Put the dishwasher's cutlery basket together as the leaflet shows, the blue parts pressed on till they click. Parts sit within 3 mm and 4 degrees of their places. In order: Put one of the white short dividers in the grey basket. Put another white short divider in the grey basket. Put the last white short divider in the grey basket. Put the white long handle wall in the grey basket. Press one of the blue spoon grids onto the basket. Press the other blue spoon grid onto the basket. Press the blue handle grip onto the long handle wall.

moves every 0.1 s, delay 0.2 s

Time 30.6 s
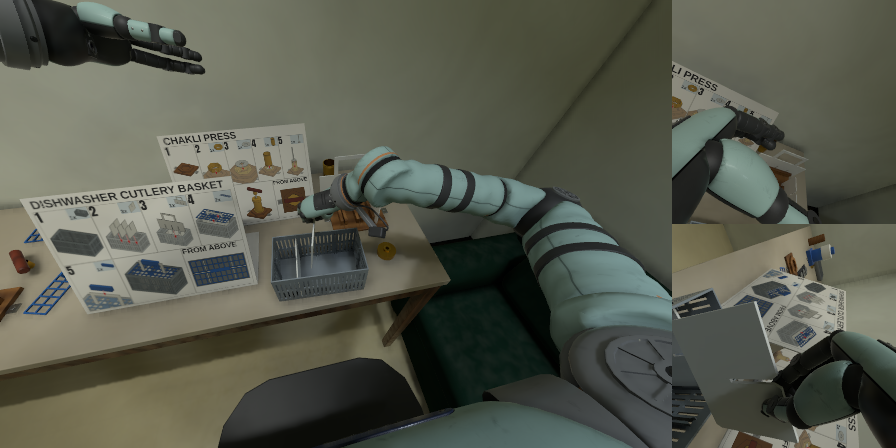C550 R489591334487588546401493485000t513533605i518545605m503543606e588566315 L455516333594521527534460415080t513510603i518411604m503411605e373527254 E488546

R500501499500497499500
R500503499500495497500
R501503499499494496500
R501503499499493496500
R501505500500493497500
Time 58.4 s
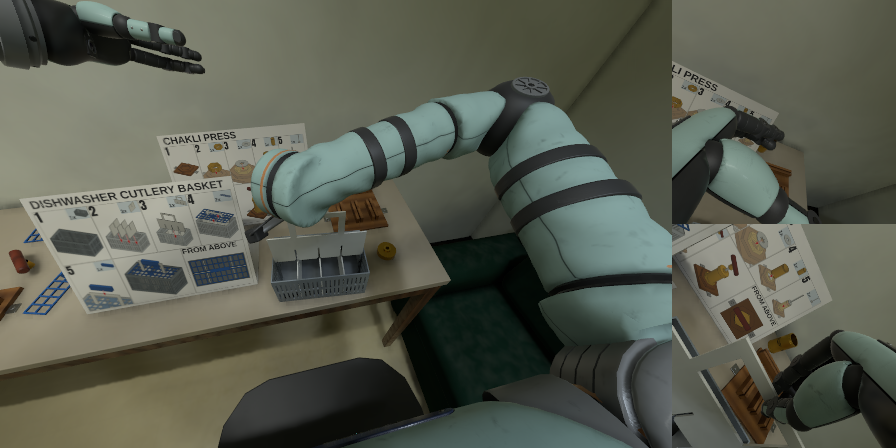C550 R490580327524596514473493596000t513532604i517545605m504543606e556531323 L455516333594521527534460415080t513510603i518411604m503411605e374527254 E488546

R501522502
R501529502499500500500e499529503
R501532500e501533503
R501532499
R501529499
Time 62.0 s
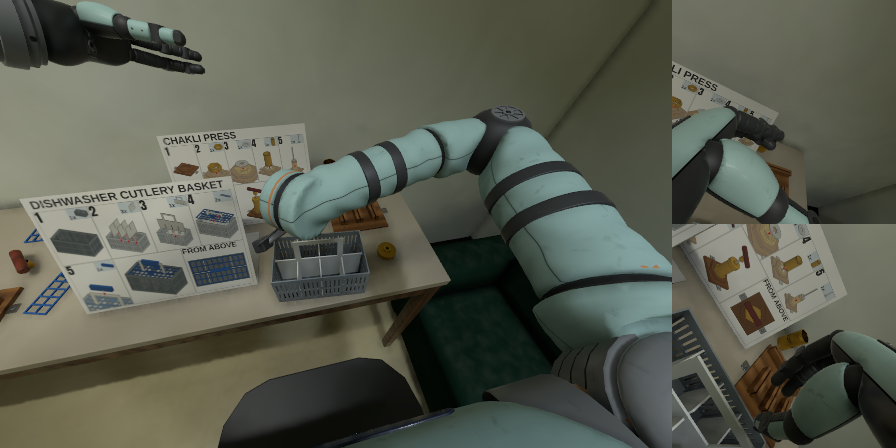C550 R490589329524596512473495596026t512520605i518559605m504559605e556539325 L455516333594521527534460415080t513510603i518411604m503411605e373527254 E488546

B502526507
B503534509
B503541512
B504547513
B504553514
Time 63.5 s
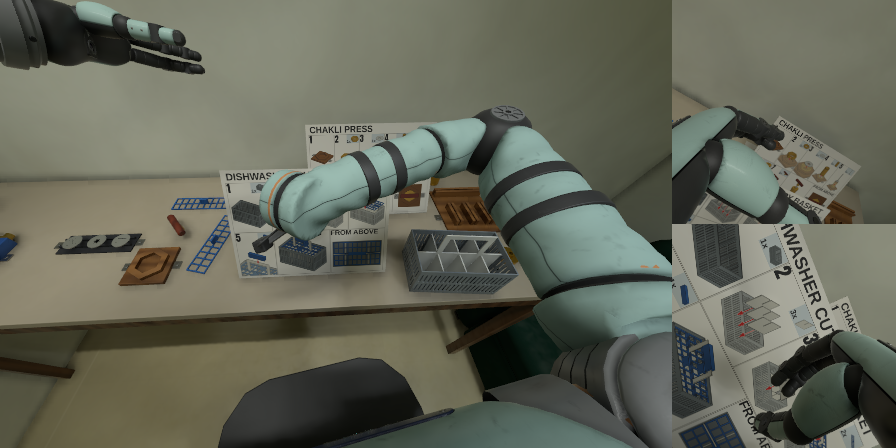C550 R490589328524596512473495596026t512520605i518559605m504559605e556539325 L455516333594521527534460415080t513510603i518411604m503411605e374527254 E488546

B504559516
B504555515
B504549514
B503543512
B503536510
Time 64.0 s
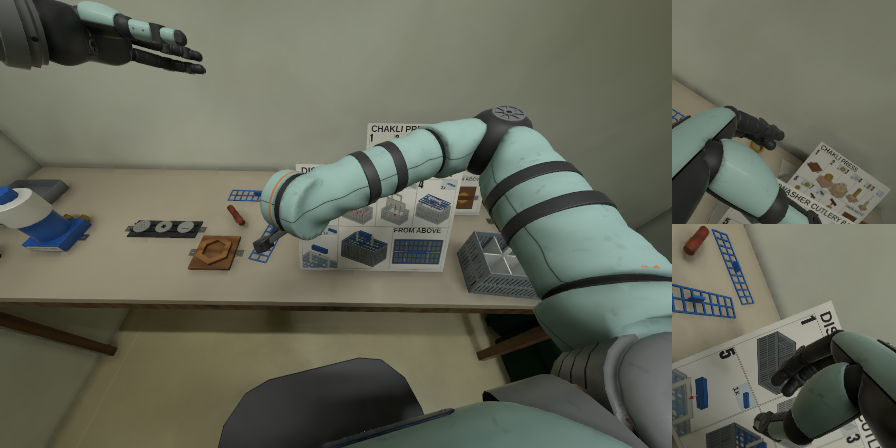C550 R490589329524596512473495596026t512520605i518559605m504559605e554539325 L456516333594521527534460415080t513510603i518411604m503411605e371527253 E488546

B503529508
B502522506
B501515504
hold
hold
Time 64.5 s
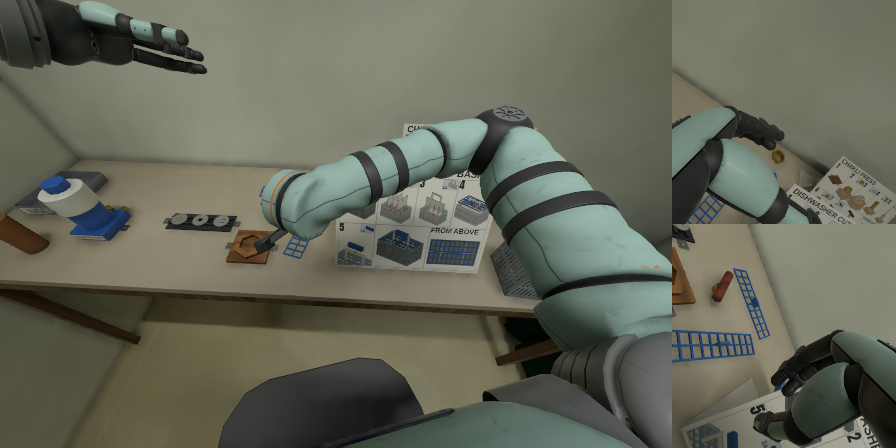C550 R490589329524596512473495596026t512520605i518559605m504559605e558539325 L456516333594521527534460415080t513510603i518411604m503411605e375527254 E488546

hold
hold
hold
hold
E494499
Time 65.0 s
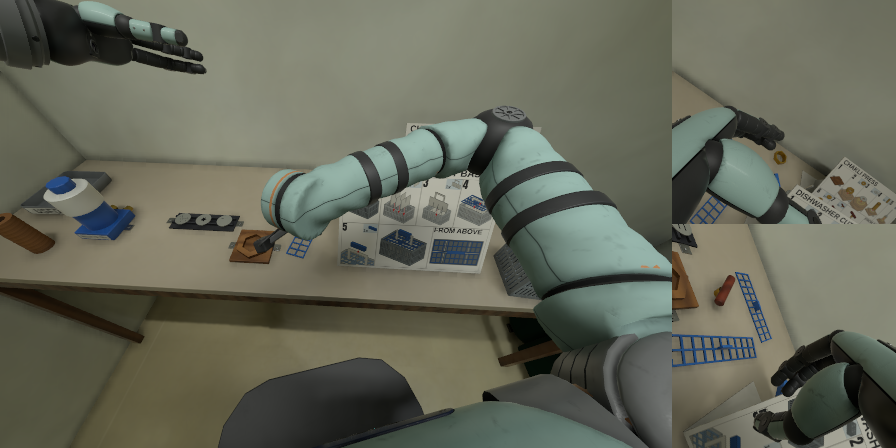C550 R490589329524596512473495596026t512520605i518559605m504559605e556539325 L456516333594522527534460415080t513510603i518411604m503411605e373527254 E488546

E473496
E443491
E418487
E411486
E427489
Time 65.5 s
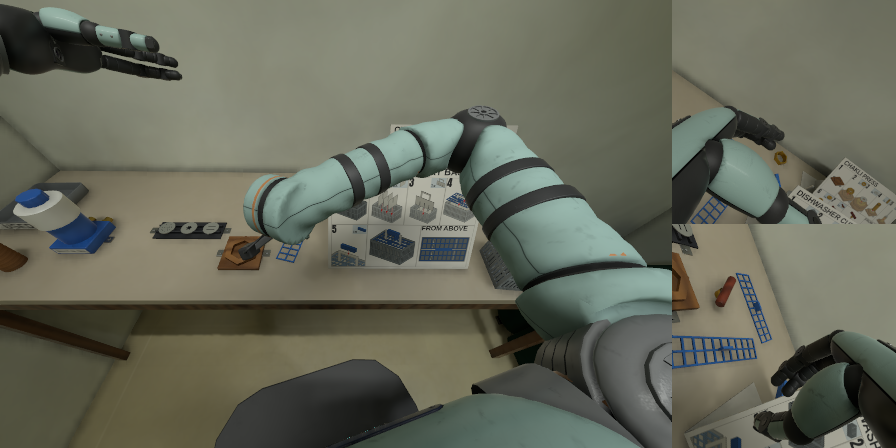C549 R480589327523596514464495593026t512520605i518559605m504559605e547540330 L445516328591521536542460419080t513510603i518411604m503411605e372527241 E482545

E456493
hold
hold
hold
hold
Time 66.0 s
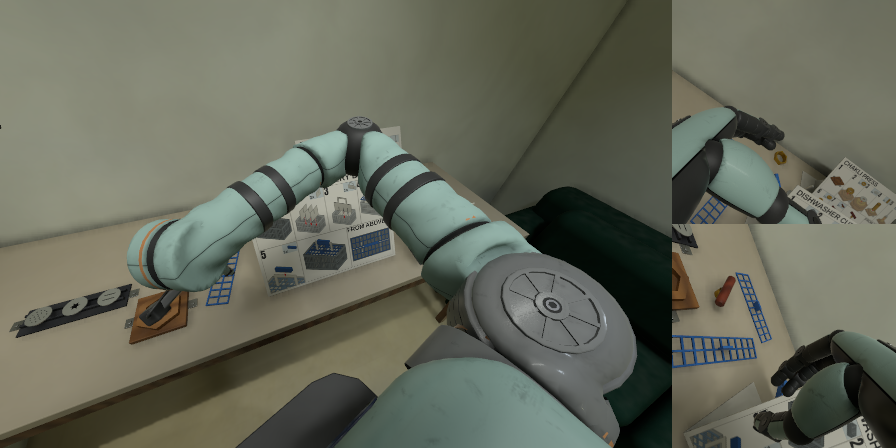C545 R449591314517596521434495575026t512520605i518559605m504559605e510541339 L416517303573521565567460438080t513510603i518411604m503411605e376528196 E462542

hold
hold
R495505506500497500500
R489512513500494499500
R486517518501490498500
R485519520502485498500
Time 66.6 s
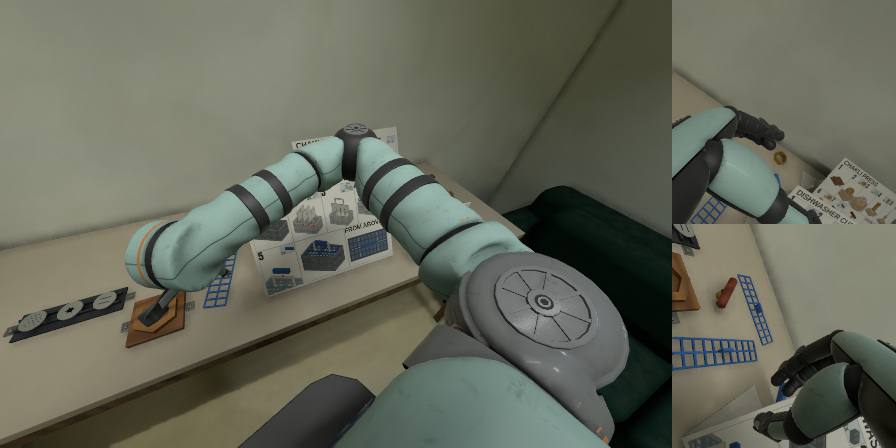C545 R446593316516596522431495573026t512520605i518559605m504559605e510543340 L415517302573521565568460438080t513510603i518411604m503411605e376528196 E462542

R484520520501483498500
R483520520501482498500
R483520519502482498500
R484520519503482498500
R483519520503482499500
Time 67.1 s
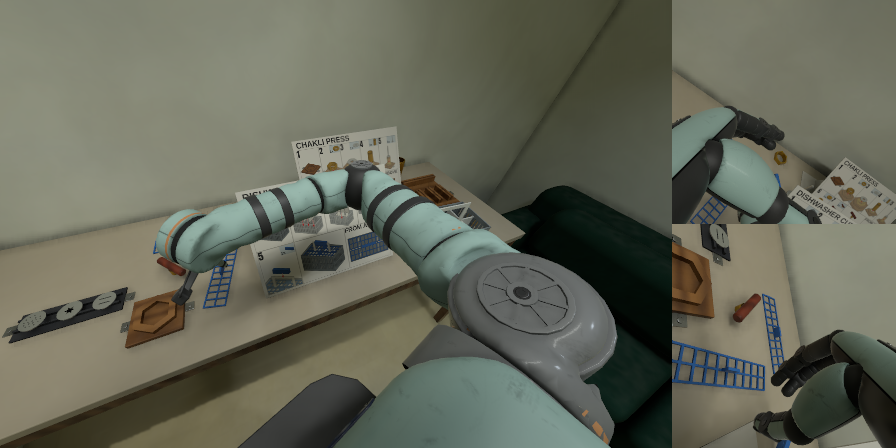C545 R436604327515595528414499550026t512520605i518559605m504559605e515560340 L415517302573522565568460438080t513510603i518411604m503411605e376528195 E462542

R483520520502483499500
R484521519502483499500
R485522519503482499500
R486524517503482499500
R487525515503482499500
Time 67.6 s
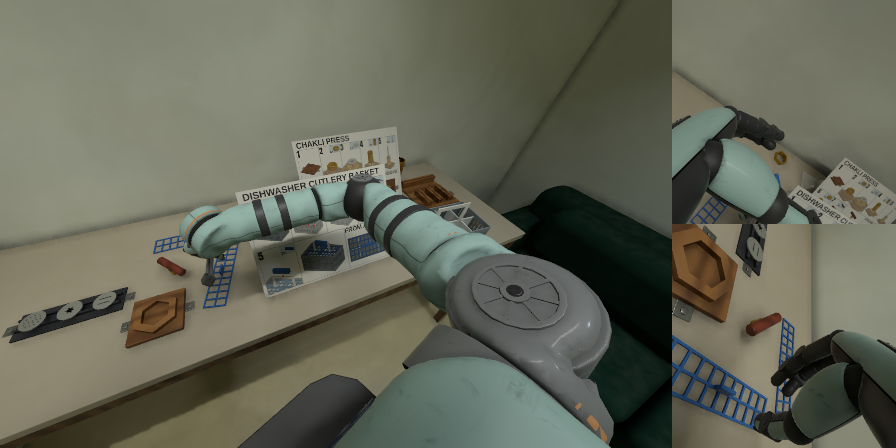C545 R426616338509593536402501520026t512520605i518559605m504559605e516567339 L415517302573522565568460438080t513510603i518411604m503411605e376528195 E462542

R489525513503483500500
R492526510502485500500
R496524506501489500500
R499519503501494501500
R500510501
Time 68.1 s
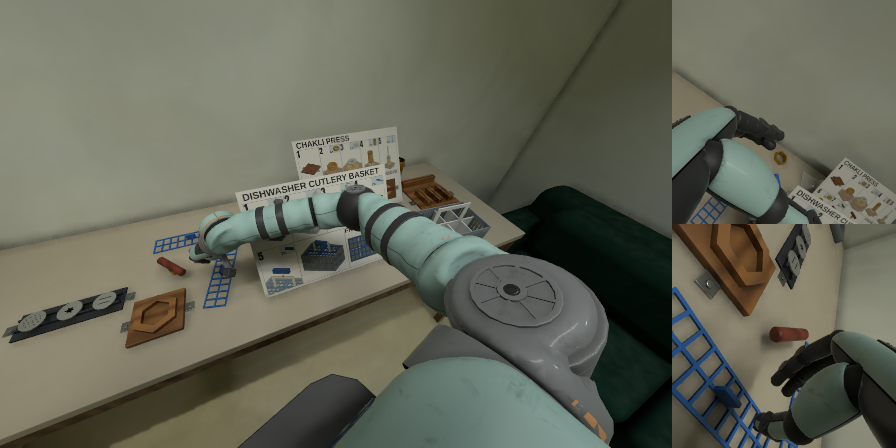C545 R420630345499591541401504490026t512520605i518559605m504559605e514572337 L415517302573522565568460438080t513510603i518411604m503411605e376528195 E462542

R501502499500499500500
hold
hold
R501504500t500504499i500497500m500498500
R501510500501500501500t500507499i500495500m500496500
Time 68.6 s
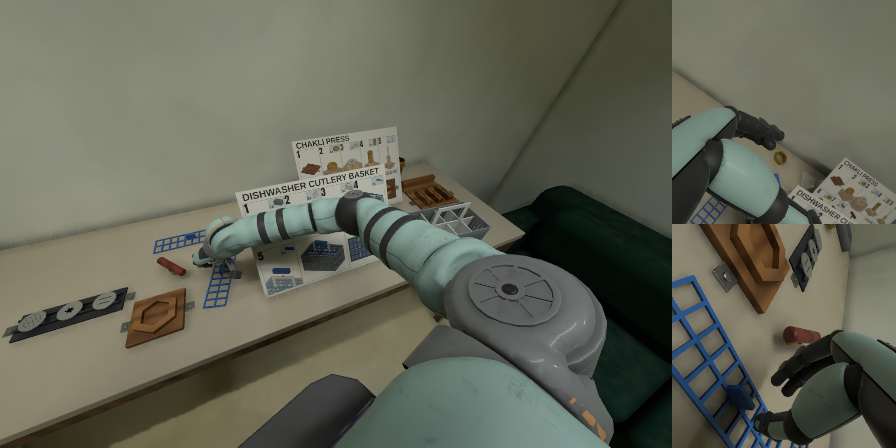C545 R419635346497591542401504486026t512520605i518559605m504559605e514574336 L415517302573521565568460438080t513510603i518411604m503411605e376528195 E462542

R501514500t500506500
R501515500i500495500m500496500
R501512499t500503500i500495500m500496500
R502507499t500504500i500495500m500496500
R501503499t500505500i500495500m500496500
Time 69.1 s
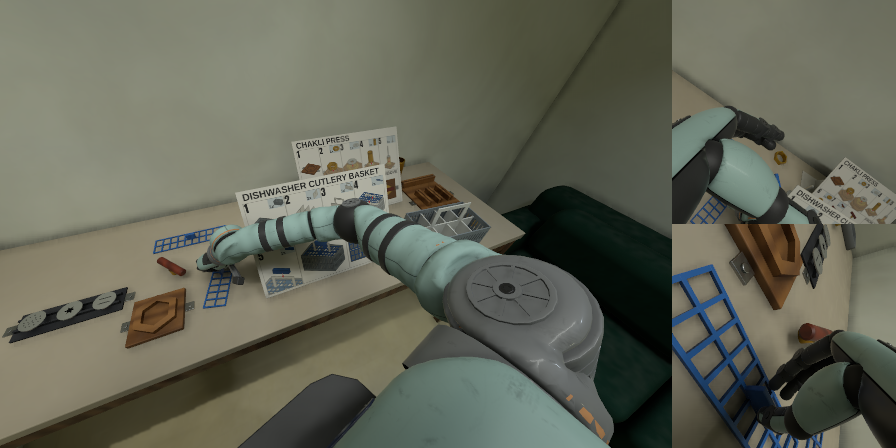C545 R419642346497590543401503486015t512526605i518553605m504554605e513578334 L415517302573521565568460438080t513510603i518411604m503411605e376528195 E462542

Ri500495500m500496500
Rt500505500i500495500m500496500
Rt500505500i500494500m500496500
Rt500500499i499499499m500496500
R502498500t500500499m500495500
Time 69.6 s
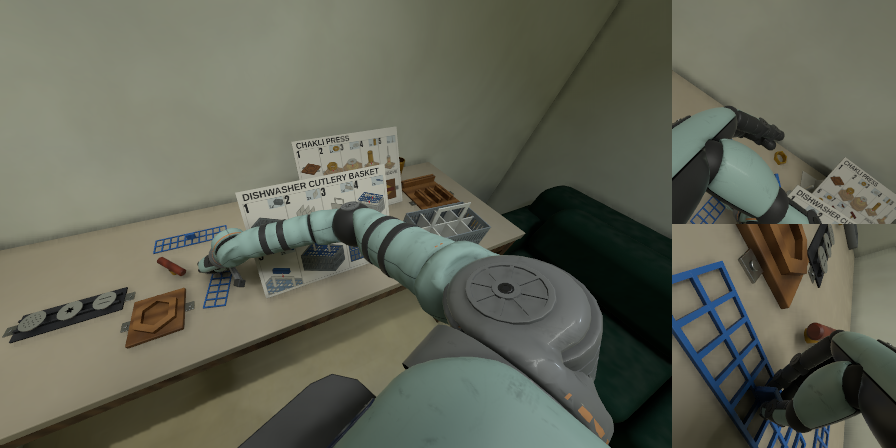C545 R419643346497590543401503486004t512531605i518547606m504548605e513580333 L415517302573521565568460438080t513510603i518411604m503411605e376528195 E462542

Rt501506499i499495499m500500499
Rt501511497i500493498m500500499
Rt501513496i500491497
Rt501512496m500499499
R501497499m500498499
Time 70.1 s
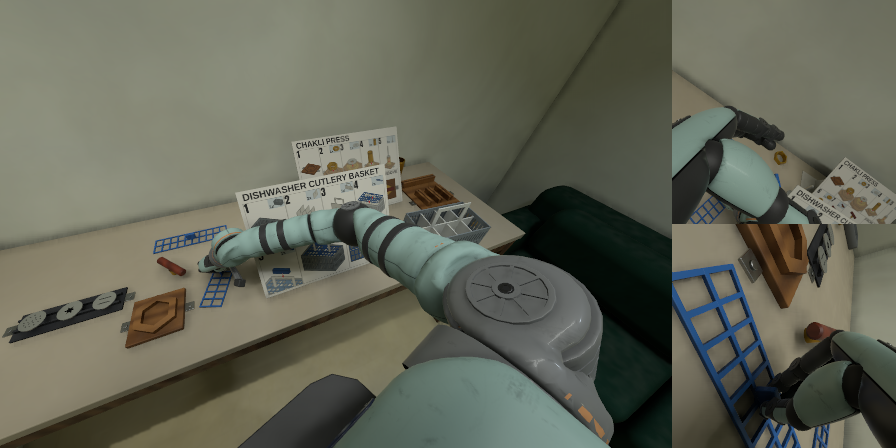C545 R419643346497590543401503486002t513531605i518545606m504546605e513580333 L415517302573521565567460438080t513510603i518411604m503411605e376528195 E462542

R501486499i499494498
R501472500i499495498
R501459500500501500500e501475511
R501449499500503499500
R501445499500505498500
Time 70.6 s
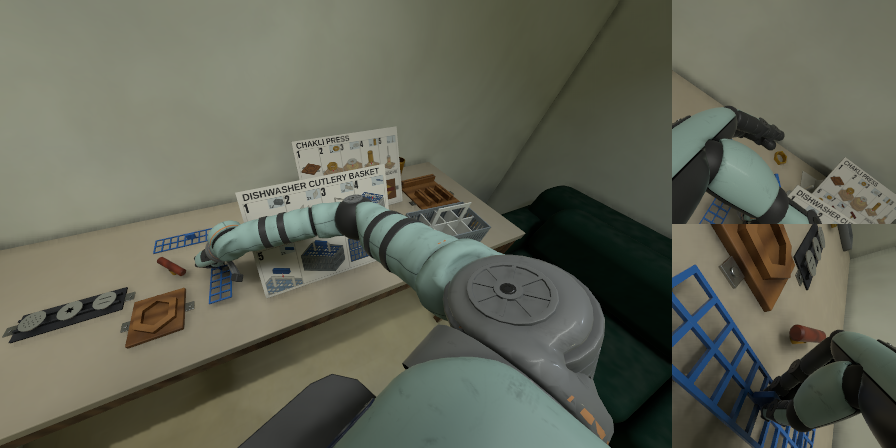C545 R419635346497590543401503486002t511530605i518543606m503547605e514577335 L415517302573521565567460438080t513510603i518411604m503411605e376528195 E462542

R501444499499506498500
R501445500500507497500
R500445500500508497500
R500445499500509497500
R501444499500509497500
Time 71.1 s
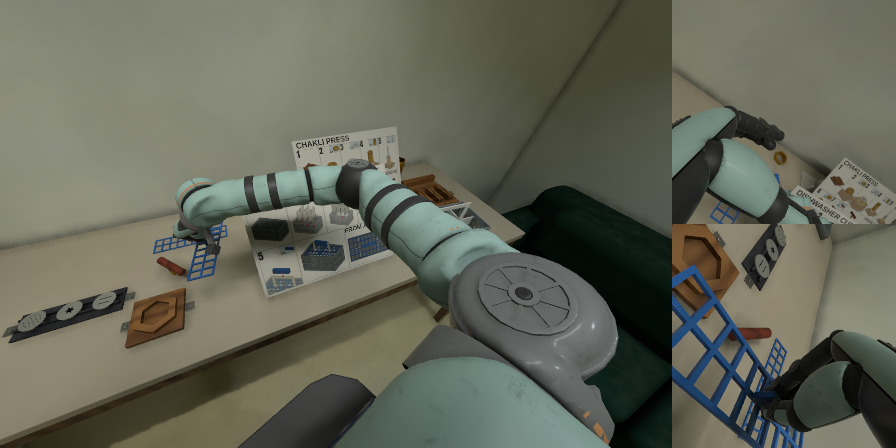C545 R419606346504590543400507497002t511530605i518543606m503547605e513560340 L415517302573521565567460438080t513510603i518411604m503411605e376528195 E462542

R504444500500509497500
R509446502499509496500
R518450504499509496500t504512497i500496499m500497499
R527454507500509497500e513466501
R536462510500508497500 L503498500
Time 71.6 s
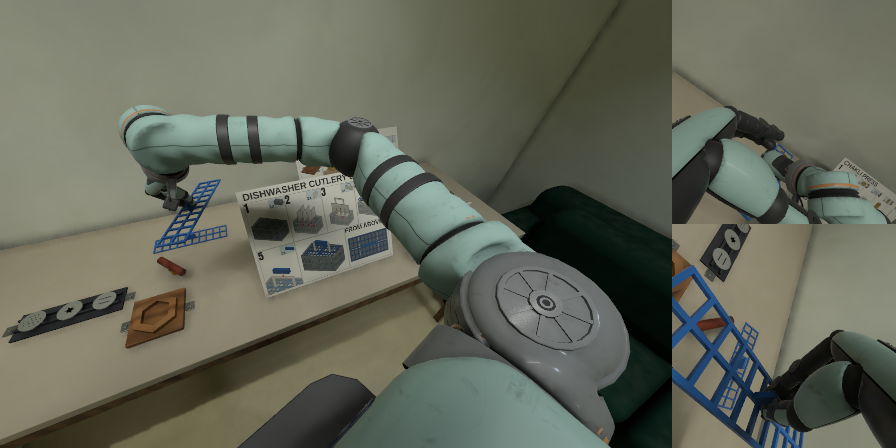C545 R422577347517590540402513513002t511530605i518543606m503547605e510541339 L415517302573521565567460438080t513510603i518411604m503411605e377528195 E462542

R543470512499508497500
R548478514499509497500
R551485515499509496500
R552491515498509496500
R552494514498509497500
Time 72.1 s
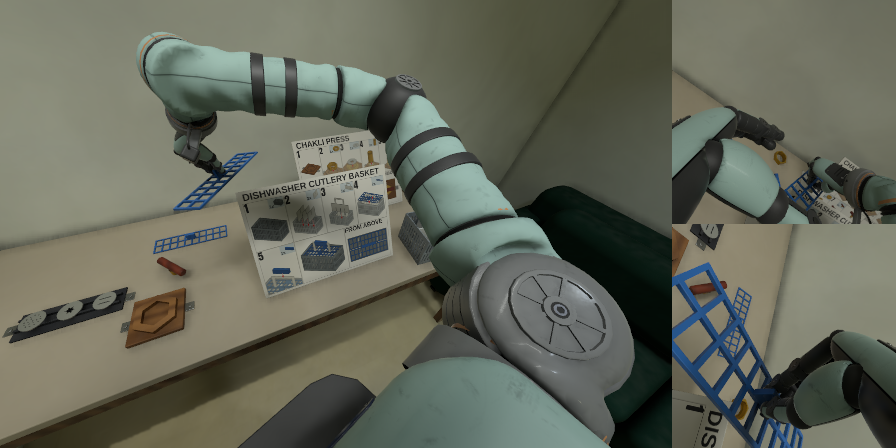C545 R444560353527589536406517529002t512531605i519545606m503547605e524527342 L415517302573521565567460438080t513510603i518411604m503411605e376528195 E462542

R552497514498509497500
R552499515498510496500
R552500515498509496500
R549500514499508497500
R531500508499506498500
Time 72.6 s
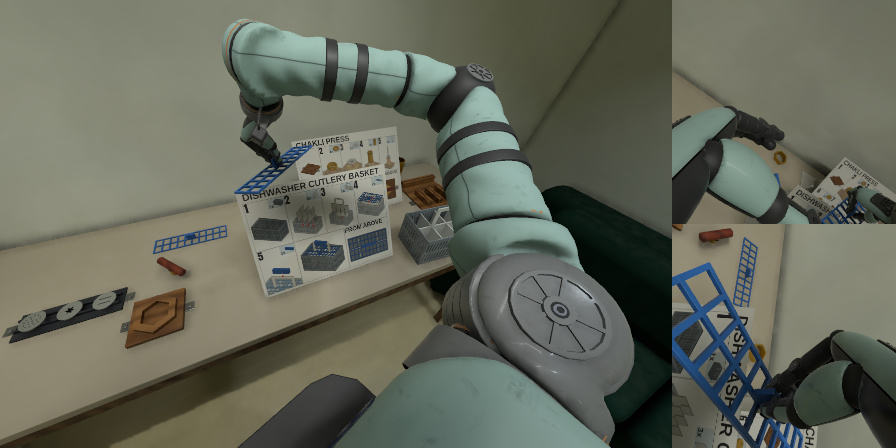C545 R472558361538588528413523543002t512531605i519545606m503547605e547523342 L415517302573521565567460438080t513510603i518411604m503411605e376528195 E462542

hold
hold
R499499499500500499500
R504498500
R523498506499504499500
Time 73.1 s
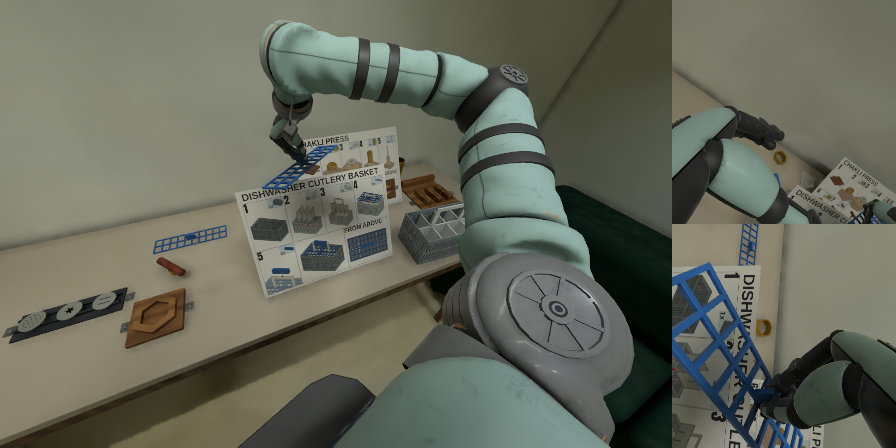C545 R482559364541588525416526549002t512531605i519545606m503547605e557522341 L415517302573522565568460438080t513510603i518411604m503411605e376528195 E462542

R544499512499507498500
R553499514499508497500
R553499514498509497500
R551499514498509497500
R550499514498509497500
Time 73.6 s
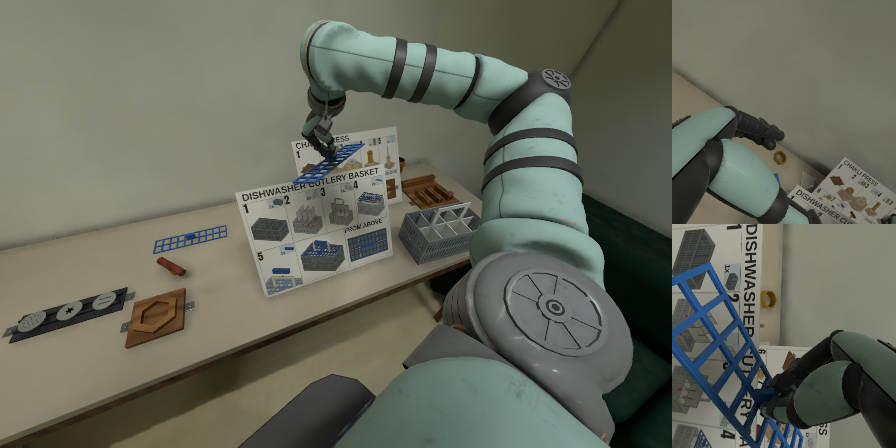C545 R501559369546587519423529556002t512531605i519545606m503547605e569523337 L415517302573522565568460438080t513510603i518411604m503411605e376528195 E462542

R551499514498509497500
R551498514498509498500
R551498514498508498500
R552499514498508497500
R552499514498509497500
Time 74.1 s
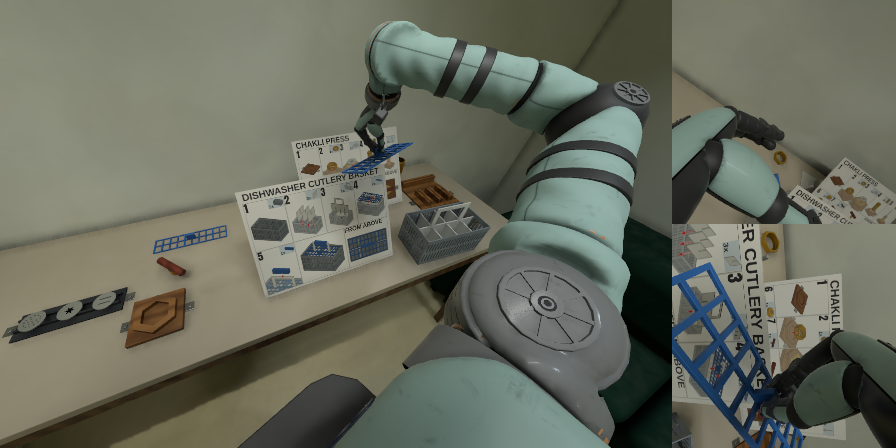C545 R530559377552585507434535567002t512531605i519545606m503547605e586523327 L415517302573522565567460438080t513510603i518411604m503411605e376528195 E462542

R551499514498509498500
R550501514498509498500
R550504514498509498500
R550508513498508498500t502511496m500496498
R549512513498508497500
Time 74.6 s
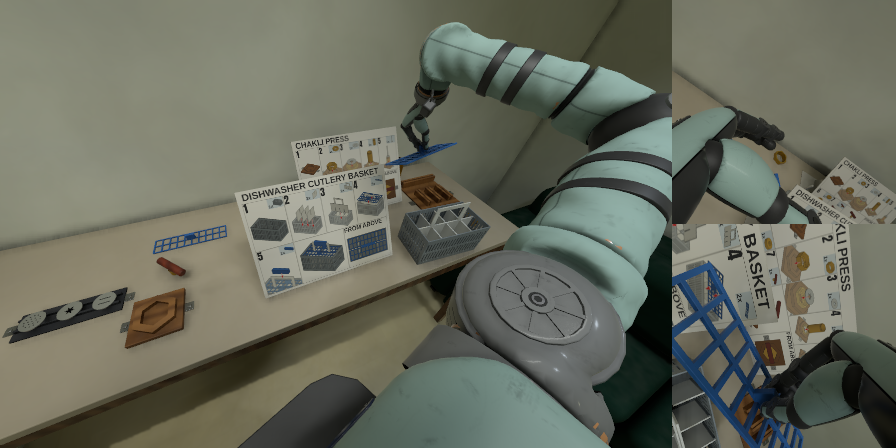C545 R558560385555583494448540575002t512531605i519545606m503547605e595523318 L415517302573522565568460438080t513510603i518411604m503411605e376528196 E462542

R546518513498508498500
R542525512498508498500
R535534510498509498500
R526542507498508498500
R517547504498507498500
